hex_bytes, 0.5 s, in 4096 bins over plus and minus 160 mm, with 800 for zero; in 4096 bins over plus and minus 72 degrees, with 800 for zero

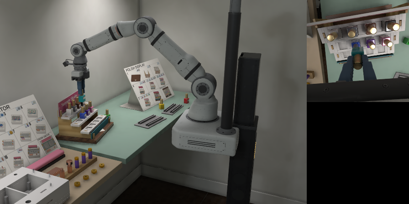R -377 566 1896, 0 100 0, 30 0 95, 17. Camera 807, 0 31 95, 100 -1 0

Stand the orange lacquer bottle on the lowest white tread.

7AF5BEB867FB7FF7A2E5E
